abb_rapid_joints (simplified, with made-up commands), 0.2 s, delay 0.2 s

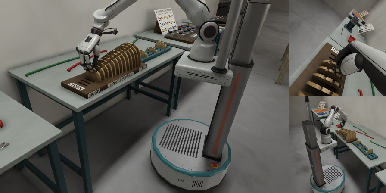R joints -21 42 84 -122 -49 106, 644 350 904, -2 -4 -100, 22 97 -4, 2, tips 21 54 176, 34 78 178, 9 78 177, -15 61 79, -31 59 72. Torso joints 553. Base. Camera -13 1271 1381, 28 -81 -51, -93 -36 6
MoveAbsJ [-21.2,41.8,84.3,-122.1,-49.5,106.1], v10, fine, tool0;
g_MoveTo 2.3;
Set_thumb [21.4,54.1,176.4];
Set_index [33.8,77.7,178.4];
Set_middle [9.3,77.9,177.3];
Set_ring [-14.8,61.0,79.4];
Set_little [-31.3,59.2,71.8];
Set_torso [553.2];
Set_base [0.0,0.0,0.0];

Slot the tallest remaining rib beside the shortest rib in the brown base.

MoveAbsJ [-20.4,43.0,83.6,-120.7,-50.6,105.7], v30, fine, tool0;
g_MoveTo 0.0;
Set_thumb [25.1,69.2,172.3];
Set_index [32.5,68.6,175.4];
Set_middle [8.2,71.1,174.5];
Set_ring [-15.1,61.4,78.9];
Set_little [-30.6,59.2,71.8];
Set_base [-0.1,0.0,0.0];
